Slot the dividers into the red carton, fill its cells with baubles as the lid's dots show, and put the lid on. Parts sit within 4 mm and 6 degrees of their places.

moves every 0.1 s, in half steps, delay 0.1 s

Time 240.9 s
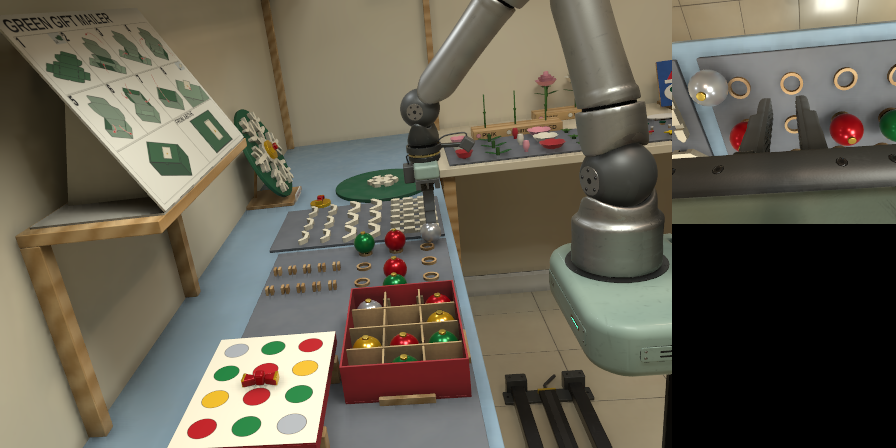C520 R530615543500600499490499400021e588495514

R509502586
R508510564
R504518542
R502524522
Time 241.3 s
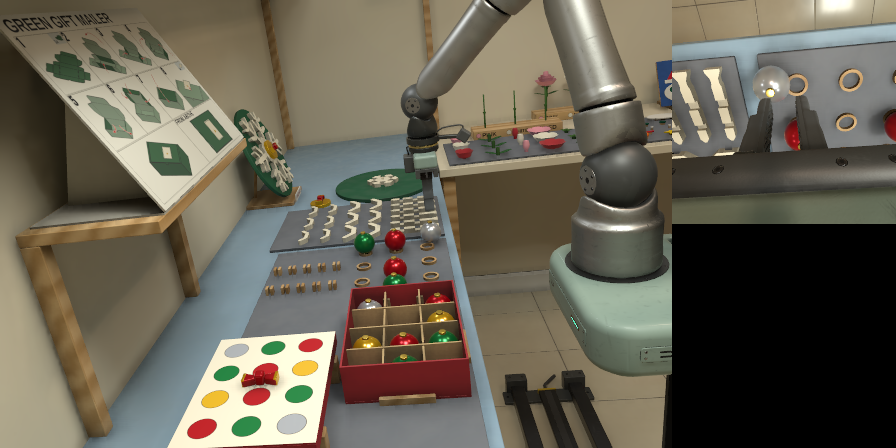C520 R532617560500600499490499401021e589499524

R500526510
R500516502
hold
R500500500
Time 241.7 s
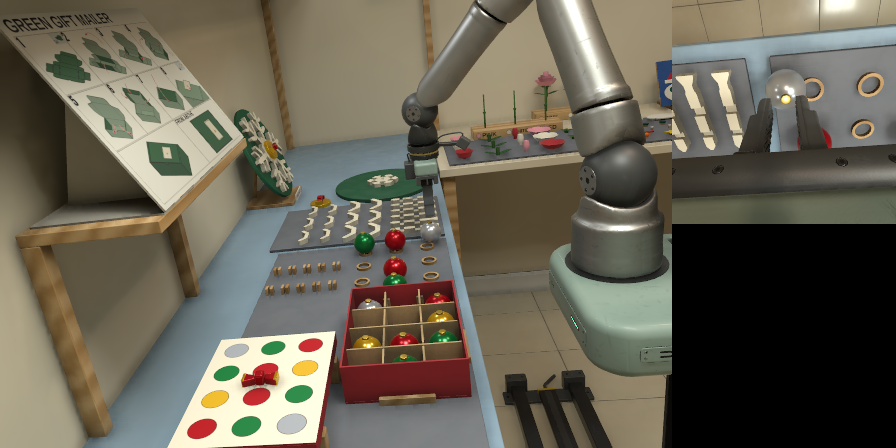C520 R532621562500600500490500400021e588501526

hold
R500502500
R498510498
R497518496
R498522498
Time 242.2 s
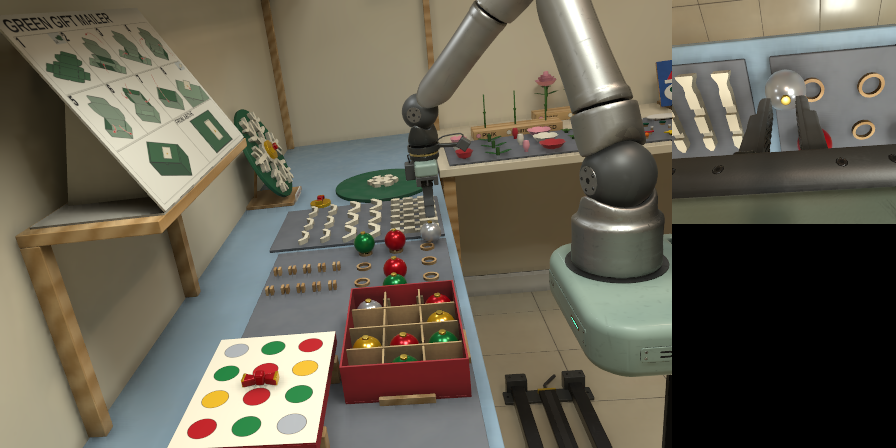C520 R532622562500600500490500401021e587502527

R500522498
R500516498
R500508500
hold
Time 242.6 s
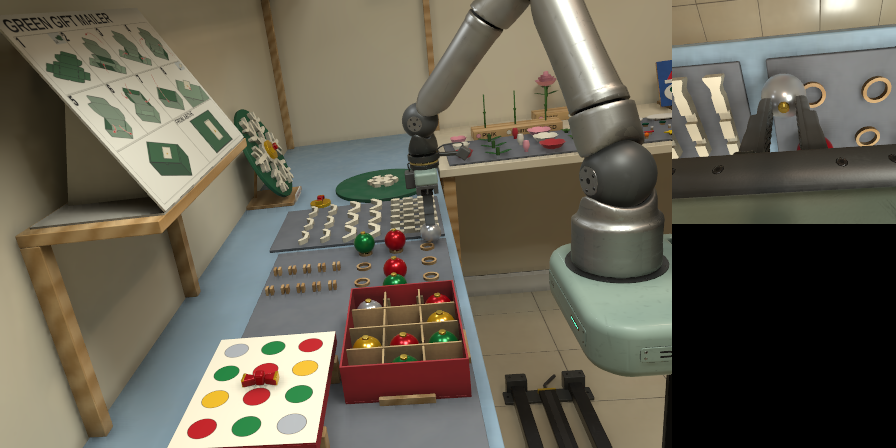C520 R532626561500600500490500401021e586503530

hold
R500498500500500500487
hold
hold
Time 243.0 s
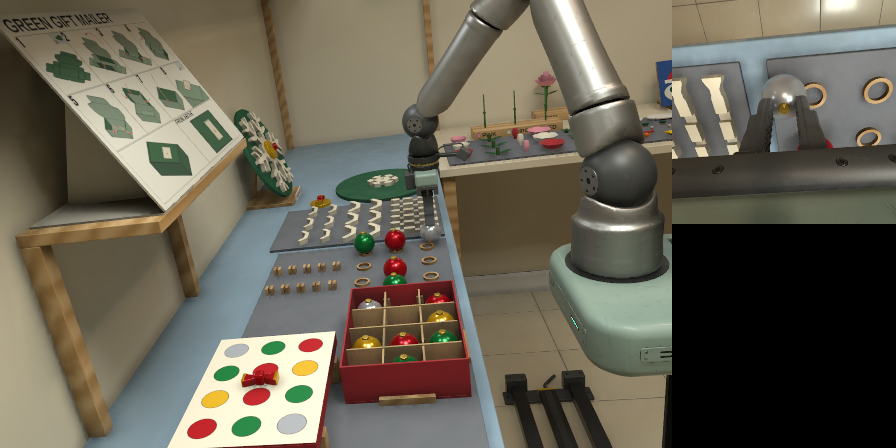C520 R531626562500600500490500401010e586503529

hold
hold
R500502500500500500497
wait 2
R500488500
R500470498
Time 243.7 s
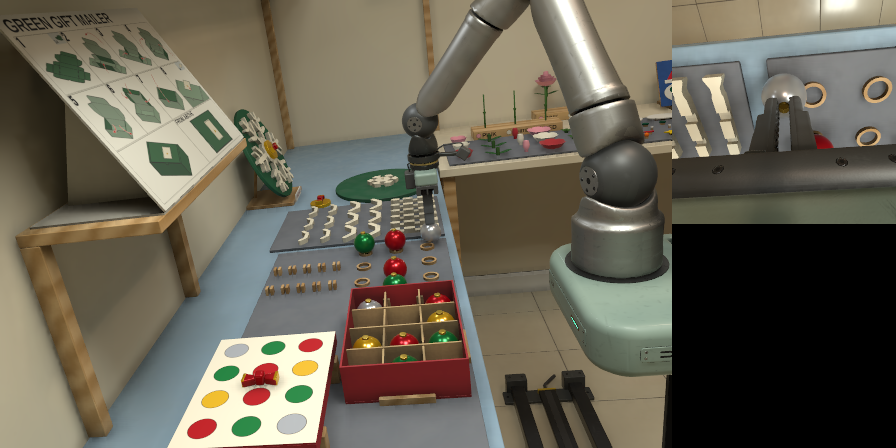C520 R531625562500600500490500401009e586502529

R500440492
R498422480
R494426448
R489446421
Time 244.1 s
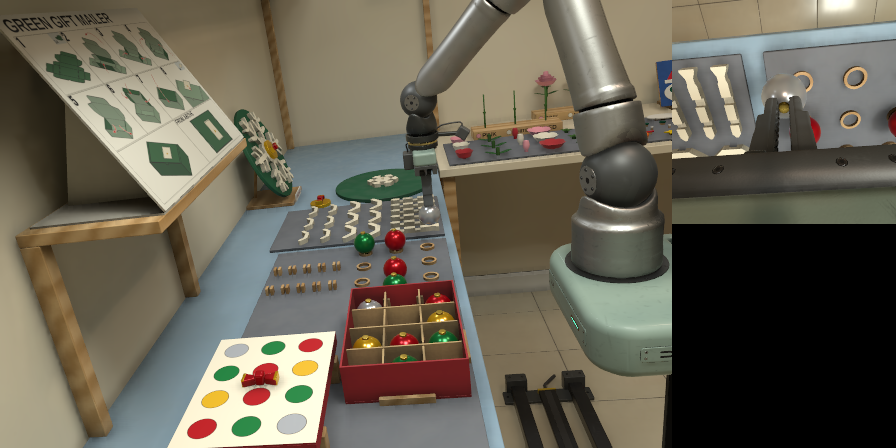C520 R531611556500600500490500401009e590496516

R487472403
R488492396
R489500394
R489500394
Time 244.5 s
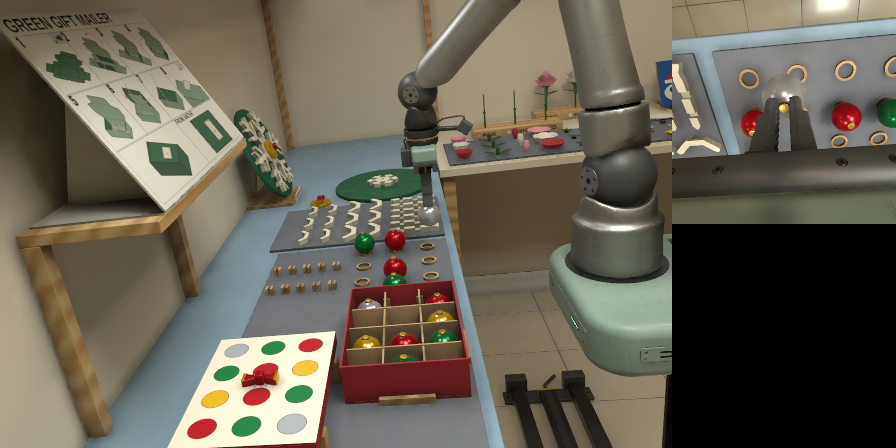C520 R528607533500600500490500401009e591492500

R487500394
R487502394
R487502394
R489500394
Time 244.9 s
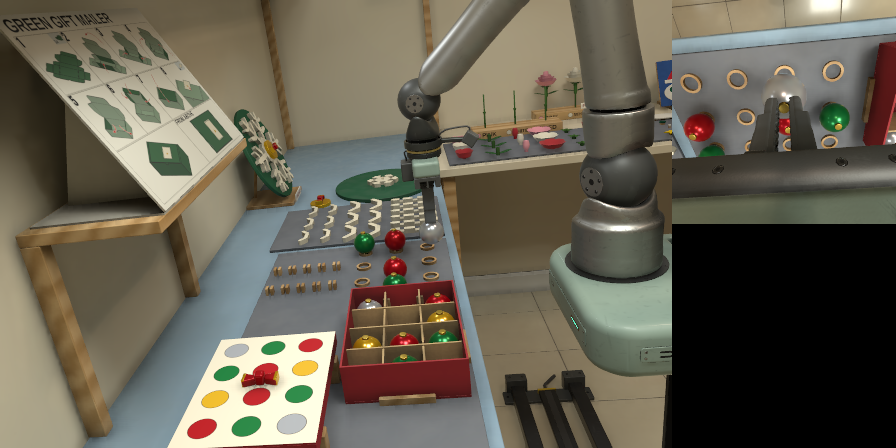C520 R526607510500600500490500401009e592491489

R489500394
R487502394
R485502395
R487500392
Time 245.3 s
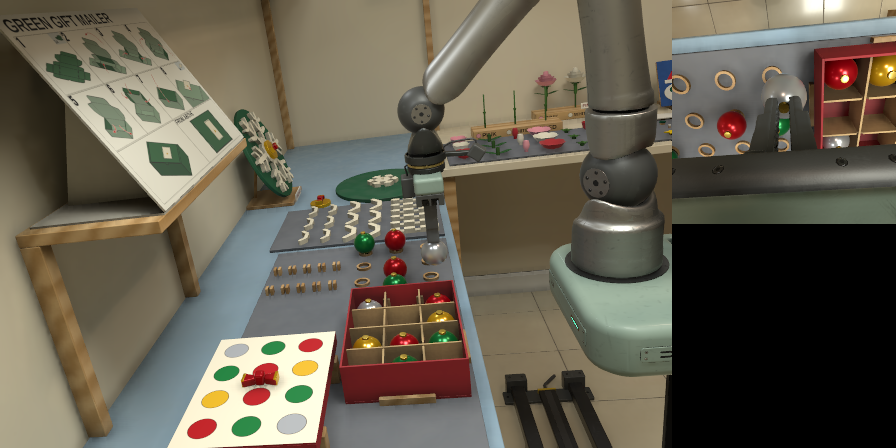C520 R523607487500600500490500401009e592491484

R487500392e480502520
R487502394e465504539
R488502396e450508545
R487500392e438514535
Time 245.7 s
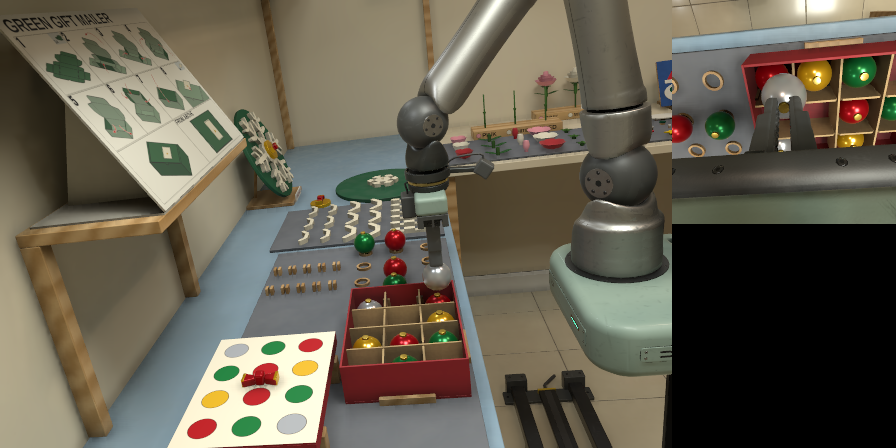C520 R520607463500600500490500401009e585492491

R487502392e429518520
R487502394e425520504
R488500398e429522491
R488500407e438522484
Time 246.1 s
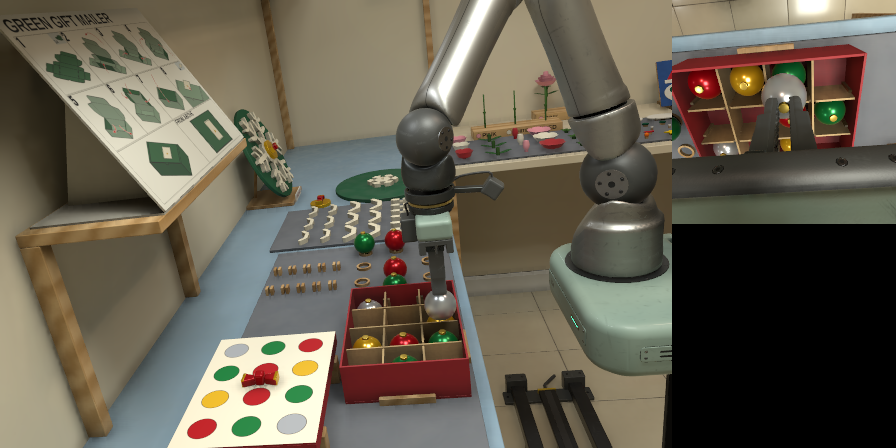C520 R518608440500600500490500401009e569496492

R492500430e454518483
R496500458e471510487
R498500482
hold
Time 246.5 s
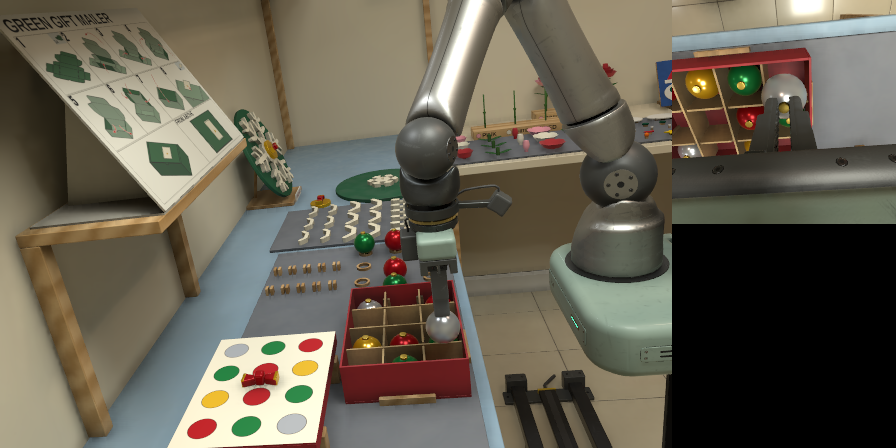C520 R516608429500600500490500401009e562499489

hold
R500500500
R500502500
R500510500
R500520500
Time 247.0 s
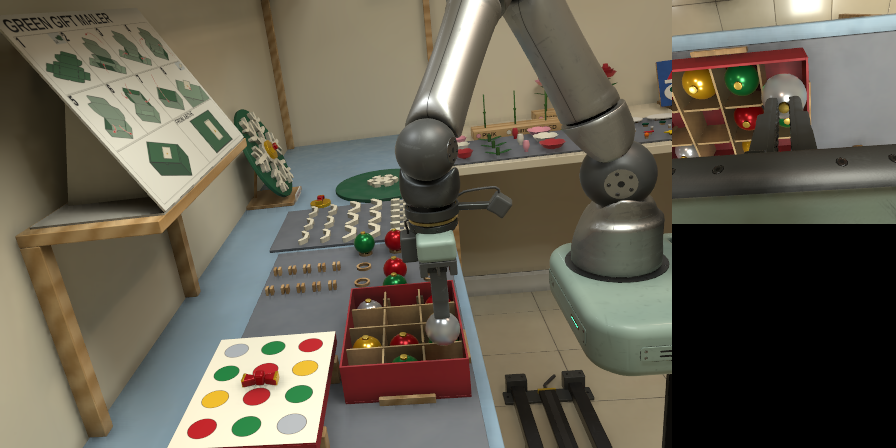C520 R516609429500600500490500401009e561499489

R500536500
R500550500
R500552500
R502548500
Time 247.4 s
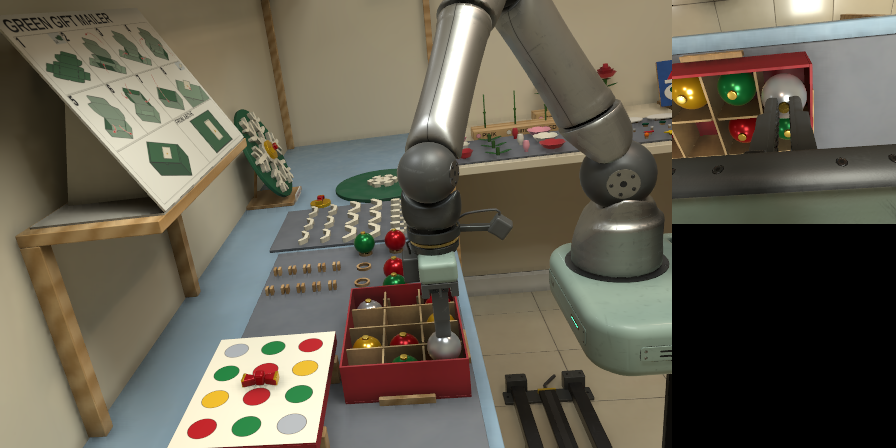C520 R516618429500600500490500401009e555502488

R500538500
R500526500
R500514502
R500506500500500500512
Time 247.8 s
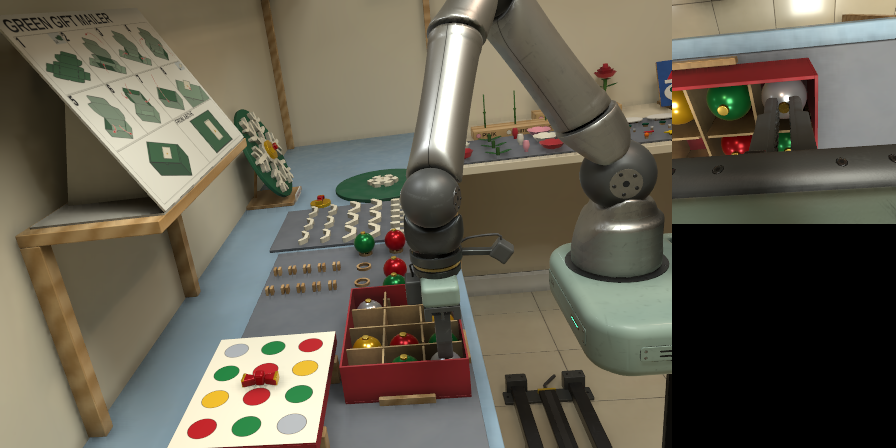C520 R516625429500600500490500401009e551504486

hold
hold
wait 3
R500486500
R501472504e519490513
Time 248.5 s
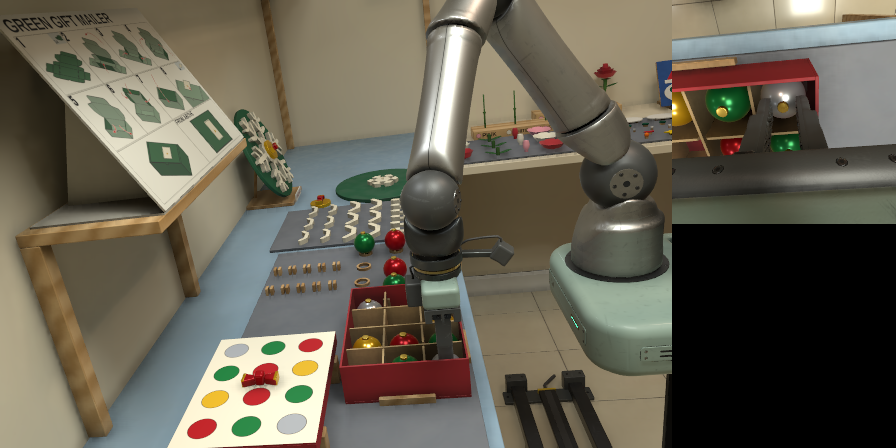C520 R516624429500600500490500401021e551504486

R499460527e536482526
R494456552e549476533
R493470577e550476537
R490490596e544482538
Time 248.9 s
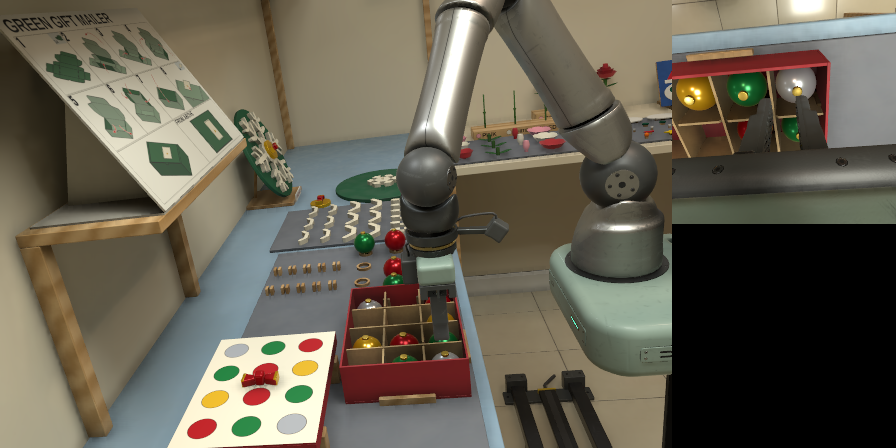C520 R516616437500600500490500401021e561499493

R490500604e540488537
R490500604e539490533
R489500602e537492532
R488498604e532494530
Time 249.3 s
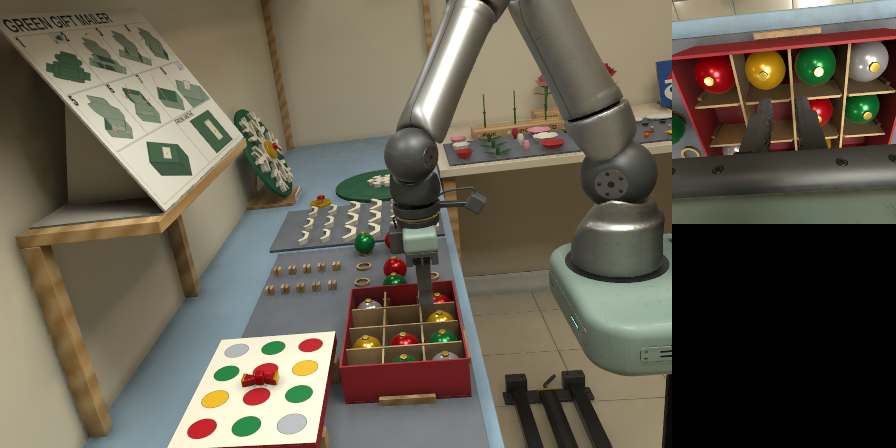C520 R513615460500600499490499401021e570497501

R490500604e528496529
R490500604e524498530
R490498604e521502533
R488498604e517504533
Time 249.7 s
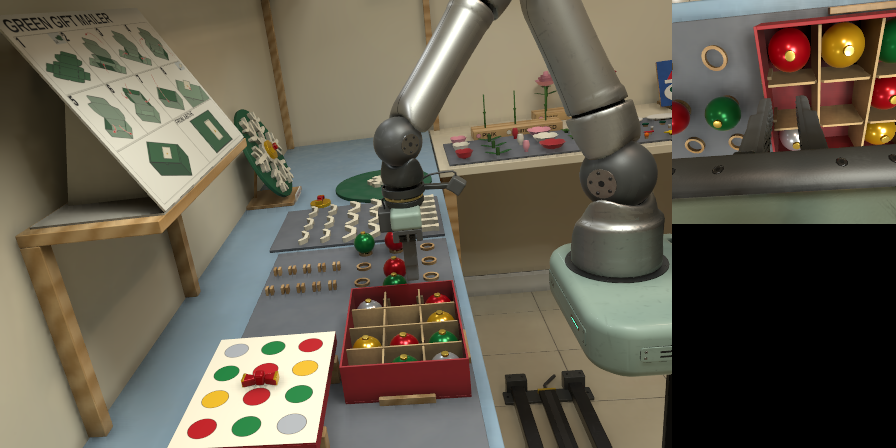C520 R511615483500600499490499401021e575497508

R488500604e513506536
R489500602e512508538
R490500594e509510537
R492502583e507510533
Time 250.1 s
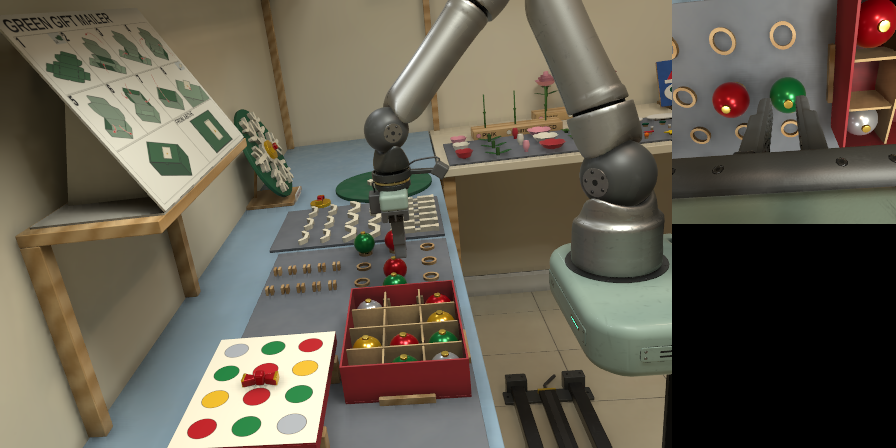C520 R509615505500600499490499401021e578499516

R494510562e500512531
R496518542e493512526
R496524521e487512519
R499526506e486510513
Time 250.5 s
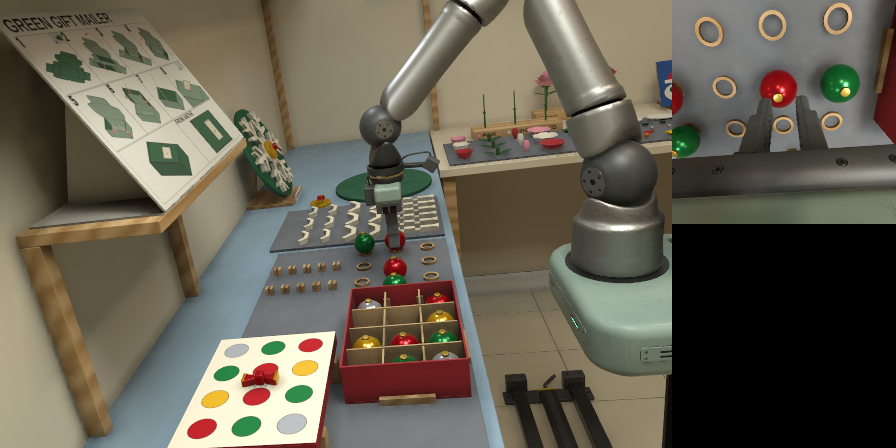C520 R508618517500600499490499401021e576501522

R500516500e491506508
R500504500
hold
hold
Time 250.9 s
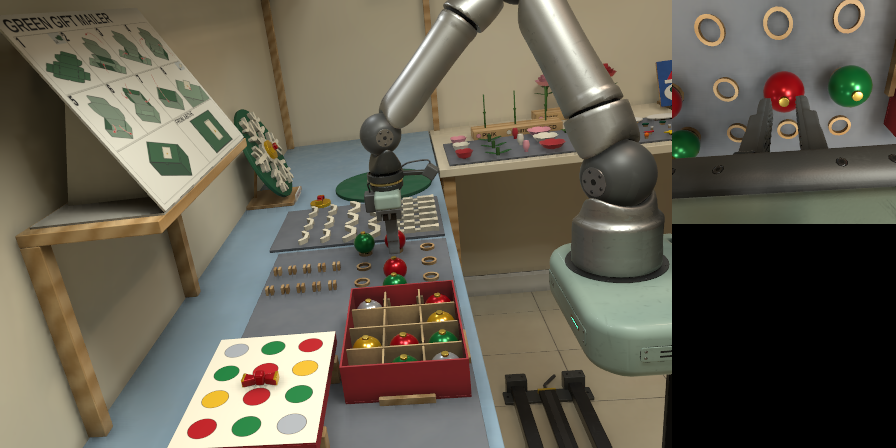C520 R508621518500600500490500401021e575502523

R498508500
R496516501
R496522501
R498520500
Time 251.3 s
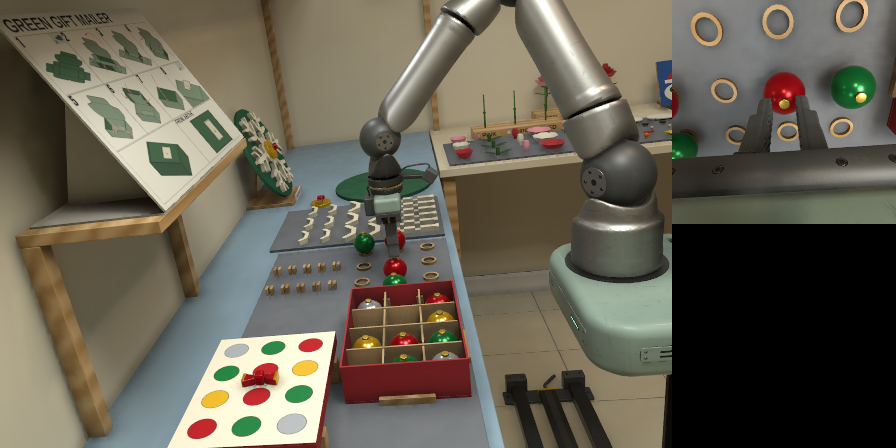C520 R507624518500600500490500401021e573504525

R500514500
hold
hold
R500500500500500502487
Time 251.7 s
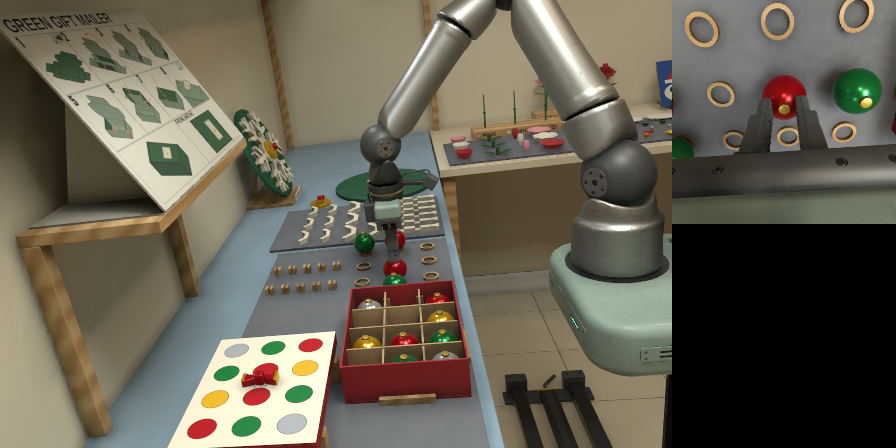C520 R507625518500600500490500401021e572504525

hold
hold
hold
hold
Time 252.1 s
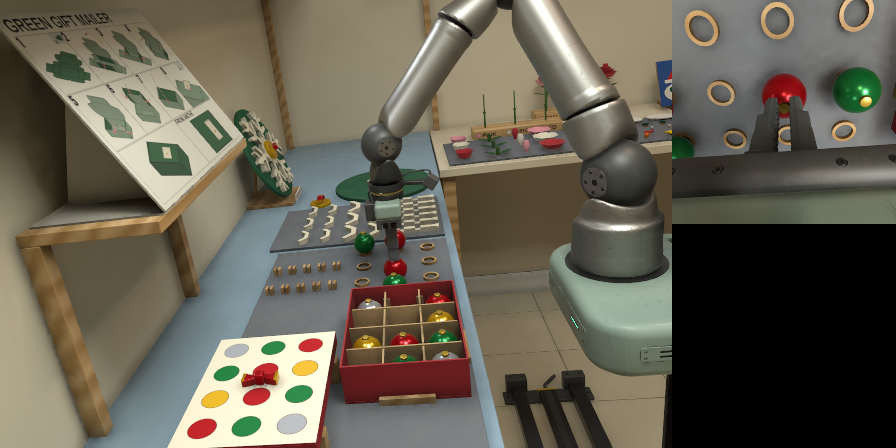C520 R507625518499600500490500401010e572504525

R500502500500500498497
hold
hold
hold
